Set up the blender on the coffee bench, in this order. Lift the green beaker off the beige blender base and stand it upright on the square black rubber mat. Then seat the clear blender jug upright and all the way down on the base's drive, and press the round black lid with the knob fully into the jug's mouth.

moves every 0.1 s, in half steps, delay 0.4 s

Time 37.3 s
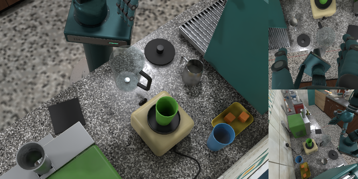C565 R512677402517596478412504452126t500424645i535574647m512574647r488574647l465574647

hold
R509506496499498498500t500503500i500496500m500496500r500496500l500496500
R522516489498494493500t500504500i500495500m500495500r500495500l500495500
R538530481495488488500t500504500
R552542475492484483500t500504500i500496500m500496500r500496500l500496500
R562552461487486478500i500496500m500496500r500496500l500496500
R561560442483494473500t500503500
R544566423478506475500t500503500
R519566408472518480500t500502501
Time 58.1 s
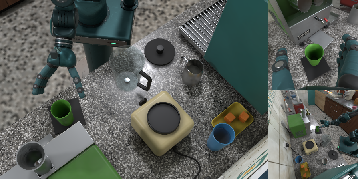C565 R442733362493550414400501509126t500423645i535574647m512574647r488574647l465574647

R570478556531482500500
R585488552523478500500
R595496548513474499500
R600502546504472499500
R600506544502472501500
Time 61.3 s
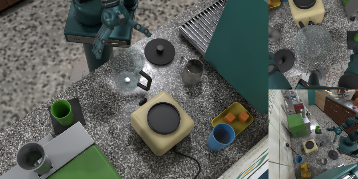C565 R494732399525577441408500461126t500403630i535594634m512593634r488593634l465595633

R505534489t500502502i500497503m500497502r500497502l500496503
R502520492t500503502
R501508496t500501501i500499500m500500501r500500499l500499500
Rt500506503i500497501m500498501r500498501l500497501
Rt500499500i500499500m500499500r500501500l500499500
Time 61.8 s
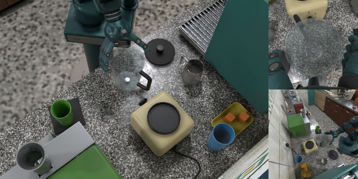C565 R496746396525577441408500461126t500413638i535583641m512582642r488583641l465583642

Rt500503502i500498501m500498501r500499501l500498501
Rt500499500i500501500m500498501r500501500l500501500
Rt500504502i500497502m500495503r500497502l500497502
Rt500507504i500494504m500492504r500493504l500494504
Rt500510505i500490504m500489503r500490505l500490504
Rt500512504i500489503m500489502r500488504l500489503
Rt500511503i500489502m500490501r500488502l500489502
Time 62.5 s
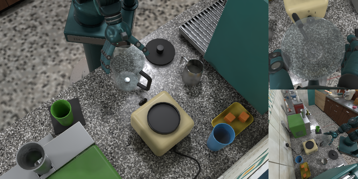C565 R496746395525577441408500461126t500416640i535581642m512579643r488583642l465581643

Rt500502500i500490500m500501500r500490500l500490500
Rt500491496i500501500r500491500l500490500
Rt500489496i500502500r500491500l500490500
Rr500489500l500490500
Rt500498499i500498500m500499500r500499500l500494500
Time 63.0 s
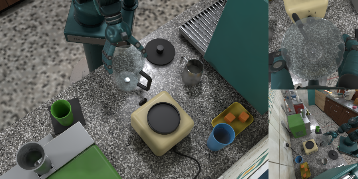C565 R496746395525577441408500461121t500428644i535568646m512567647r488566647l465566647

Rt500520507i500493502m500494502r500497501l500499501
Rt500533510i500488503m500489503r500493502l500496501
Rt500540509i500486503m500486503r500487502l500492501
R500496500i500485503r500485502
R500484500t500531504i500482503m500487503r500482502l500492501
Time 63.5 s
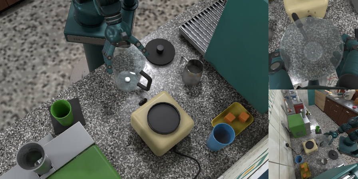C565 R496746395525577441408500461126t500420642i535568647m512570647r488561646l465554647

R501466498i500481503r500481502
R501446498t500530504
R500430500l500492500
R501414496498498499500
R507406489
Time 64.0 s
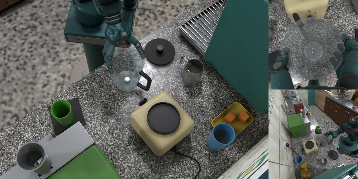C565 R496743395525577441408500461114t500431646i535567647m512565647r488561647l465553648

R515404475
R525406461501498498500
R537422441t500529504m500488502
R545440425498498499500
R552462415498498499500
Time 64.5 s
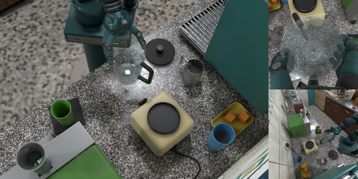C565 R497722393525577441408500460114t500431646i535566647m512565648r488560647l465552648

R553478411498498499500
R556490409
R554494413498498499500
R551498418
R545498427
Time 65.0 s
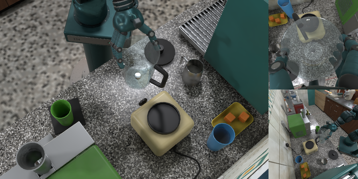C565 R508709376526577442409500459114t500430645i535566647m512564648r488560647l465552647

R540498436499498498500
R534500445
R527508453
R521514466
R514516479
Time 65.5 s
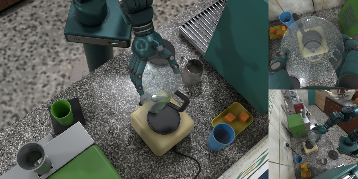C565 R521708355527577443409500457114t500430645i535566647m512564648r488560647l465552647

R507516489
hold
hold
R499498502498500499500t500528505
hold
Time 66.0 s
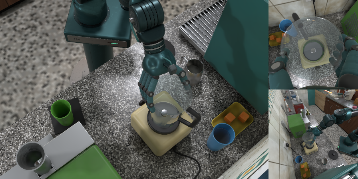C565 R528712345527577443410500457114t500430645i535566647m512564648r488560647l465552647

hold
R498500499
R498504499
R498508499
R498508499
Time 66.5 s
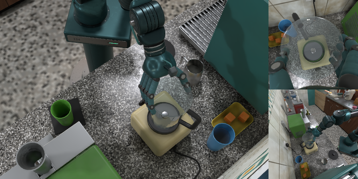C565 R528713345527577442410500457114t500430645i535566647m512564648r488560647l465552647

R498508499
R499508502
R499510502
R499510502
R500510500t500527504r500483501l500493501
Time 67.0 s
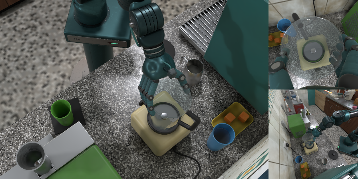C565 R527715344527577442410500457114t500430645i535566647m512564648r488560647l465552647

R500508500
R500510500
R499512502
R500498500
hold
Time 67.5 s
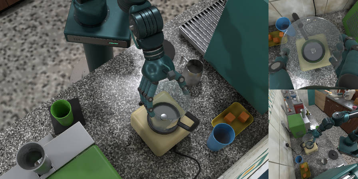C565 R527718345528577442410500457114t500430645i535565647m512564648r488559647l465551648

R500498500
hold
hold
hold
R500500500t500519505i500487503m500492502r500488502l500496501
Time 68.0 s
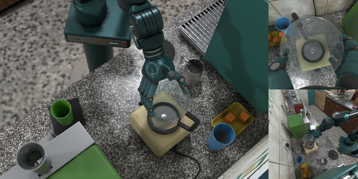C565 R527718345527577442410500457114t500429645i535565647m512563648r488559647l465551648

Rt500507502i500496501m500497501r500496501l500498500
Rt500499500i500501500m500501500r500501500l500501500
hold
Ri500501500m500501500r500501500l500501500
Rt500500501r500501500l500501500
Rt500498500i500503500m500503500r500503500l500504500
Rt500496500i500506500m500507500r500508500l500511500
Rt500494499i500510498m500513497l500515500
Rt500491496i500511496m500514495r500512498l500522496
Rt500489493i500509495m500510494r500513496l500518495
Rm500505496l500513495
Rt500495496i500502499m500501499
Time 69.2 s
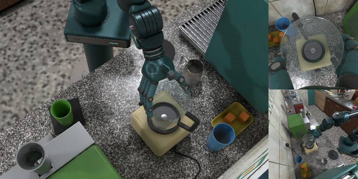C565 R527718345528577442410500457126t500422643i535573646m512573647r488568647l465562648

Rt500501500i500500501m500499501
Rt500503502i500499501
hold
hold
hold
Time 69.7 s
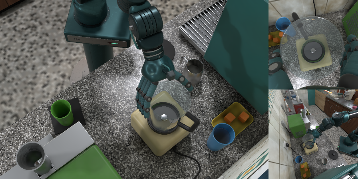C565 R527718345528577442410500457126t500415638i535582643m512581642r488580643l465580643

hold
R498490508
R493480519
R485466531
R481456540
R477448548
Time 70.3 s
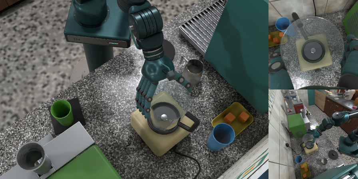C565 R527717345528577442410500457126t500417640i535581643m512580643r488580643l465580643

R476446550
R479448546
R482454543
R484462535
R487472525
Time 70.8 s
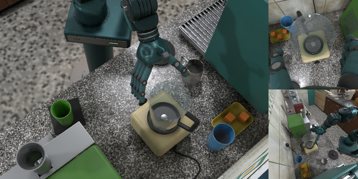C565 R521704357528576442410500457126t500417640i535581643m512580643r488580643l465580643

R492484512
hold
R500500500
hold
hold
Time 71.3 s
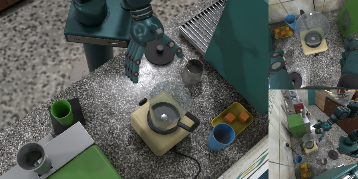C565 R518697364528576442410500457126t500417640i535581643m512580643r488580643l465580643

Ri500501499l500502500
Rt500502501i500507497m500498501r500498501l500507497
Rt500504503i500514492m500496502r500496502l500515492
Rt500506504i500519489m500494503r500494503l500518488
Ri500513491m500495503r500495503l500515490
Ri500509493l500509493
Ri500505496
Rt500502501
Rl500501499
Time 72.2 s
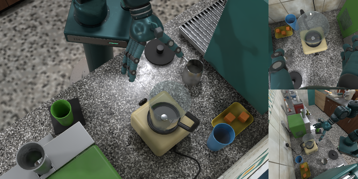C565 R518697364528577442410500457126t500420642i535596635m512577645r488577645l465596635

R502504509t500505500m500496500r500496500
R501510525502498501500t500507500m500493500r500493500
R503518544502494501500t500510500m500490500r500490500
R504526561501492502500t500510500m500490500r500490500
R504534576503492503500t500510500m500489500r500489500
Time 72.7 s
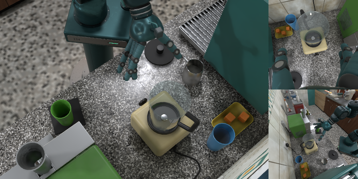C565 R518697365528577442410500457126t500426645i535603629m512572647r488572647l465602629

R506538586505490503500t500508500m500489500r500489500
R506542593505488503500t500507499m500489499r500489499
R507542595505486503500t500506499m500489500r500489500
R506544595507486504500t500506499m500490500r500490500
R506548593507486504500t500507499m500495500r500495500
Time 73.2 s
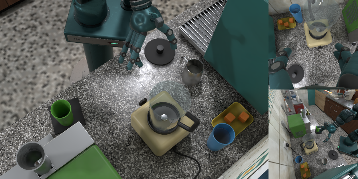C565 R519705384530579446414499450100t500438645i535603629m512556647r488556647l465602629

R507552589507486504500t500509500m500496500r500496500
R506558586507484504500t500510500
R505564580507484504500t500502500m500496500r500496500l500499501
R504570576507484504500t500511500i500497502m500488499r500488499l500496504
R504574569507486504500t500500499i500500499m500499500r500499500l500501500
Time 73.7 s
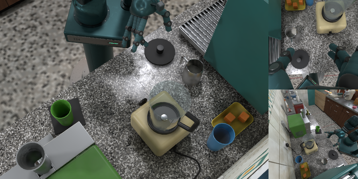C565 R521718408534582454420499439081t500446645i535603629m512545647r488545647l465602629

R504580563507488504500t500504499i500501499m500503500r500503500l500501499
R505578551505488503500
R504572540505490503500t500502500
R502566530503492503500m500501500r500501500l500502498
R501556521504494501500l500503497
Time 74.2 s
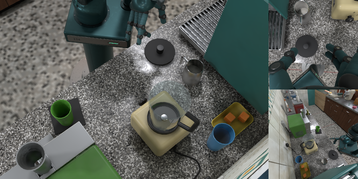C565 R522738427536586463429499430072t500452644i535602629m512542647r488542647l465601630

R500544515502494501500
R499532510502496501500
R500520506
R501508502
R500502500
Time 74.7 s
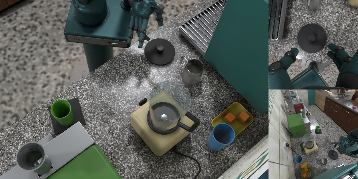C565 R522752433537587467433500426073t500454644i535603629m512544647r488544646l465601631

hold
hold
R508514494t500502500m500498500r500498500l500502498
R516530486t500505500m500495500r500495500
R525546478t500509500m500491500r500491500
R530552475t500511500m500489500r500489500
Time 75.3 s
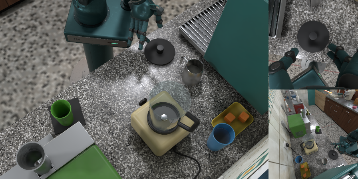C565 R522755434537587468434500425072t500454644i535603629m512544647r488544646l465600631

R530554475t500508500m500494500r500494500
R524548480t500508499i500498502m500494499r500494499l500502498
R517536484t500501500i500499500m500499500r500499500l500503497
R511528489t500503500m500496500r500496500
R505514495t500503500m500498500r500498500
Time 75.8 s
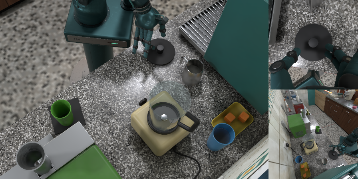C565 R528766428536588468434500425055t500462644i535603629m512534647r488534647l465600632

R502504499t500515497i500499500m500489498r500489498l500501499
Rt500501500i500504497m500499500r500499500l500503497
Rt500503500m500498500r500498500
Rt500497501i500504497m500503501r500503501
Rt500502501i500504496m500497501r500498501l500504496
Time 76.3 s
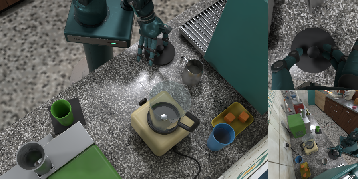C565 R531772426537587468434500425040t500469644i535597634m512527646r488527645l465599633

Rt500506501m500494501r500494501
Rt500510500i500502498m500490500r500490500
Rt500512500m500488500r500488500
Rt500502499m500498499r500498499
Rt500504499i500497503m500497499r500497499l500503498
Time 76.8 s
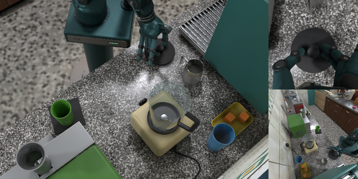C565 R531772426537587468434500425038t500470644i535601630m512526647r488527647l465598633

Rt500507497i500494505m500496498r500494497l500499500
Rt500509497i500494505m500494498r500493498l500496503
R500490500t500509497i500494505m500494498r500492498l500494505
R500474500t500507498i500494505m500496499r500493498l500493505
R500452500500504500500t500505499i500494505m500497499r500495499l500493505
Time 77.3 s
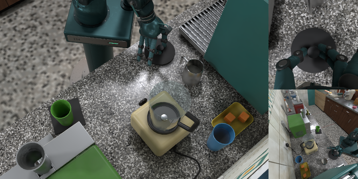C565 R531772426537587468434500425023t500477644i535599632m512518646r488520646l465598633

R501432498i500493505l500494504
R499416496500506500500m500496499r500494498l500494504
R501400490500508500500t500507498r500493498l500494503
R501394482500508500500t500508498i500498501m500495499l500496502
R499392473500510500500i500498501l500497501
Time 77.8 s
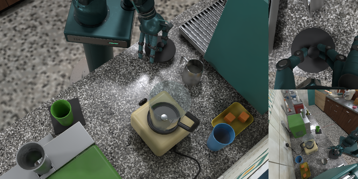C565 R531763426536587467433500426022t500478644i535592638m512517646r488520646l465590639

R499394465500510500500i500497502m500494499r500492498l500496502
R499398458500510500500t500508498i500496502m500494498l500496502
R499402450499510502500l500495502
R499408442499510502500
R499412434500510500500i500498501
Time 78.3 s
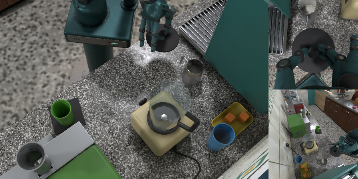C565 R531733419533587464426500432021t500479644i535587641m512517646r488519646l465582643

R499416427500512500500i500497501
R499422421500512500500
R498430415498510499500
R496440406498510499500i500497501
R497452402500510500500
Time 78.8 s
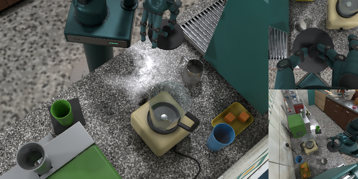C565 R531711405529588462421500439021t500479644i535582643m512516646r488518646l465578645

R497464396500512500500
R498476394498510499500
R497486389498510499500
R496494393498510499500
R497500398498508499500
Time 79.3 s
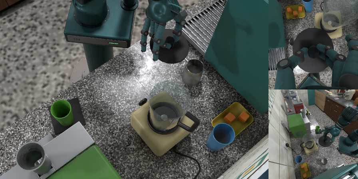C565 R530696377525588459415500448020t500479644i535578645m512516646r488518646l465578645

R498502408500506500500
R499506421500506500500
R498510437
R498516454
R499522475
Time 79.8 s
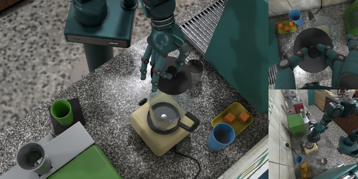C565 R530695352523588458411500454020t500479644i535578645m512516646r488518646l465578645

R499518487
R499508496498502499500
R500502500
hold
hold
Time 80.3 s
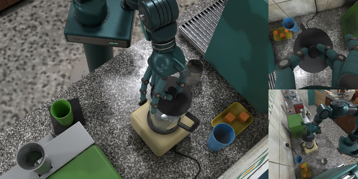C565 R529699342522588457411500455019t500479644i535578645m512516646r488518646l465578645

R500502500
R500506500
R500510500
R500512500
R500512500
R500512500
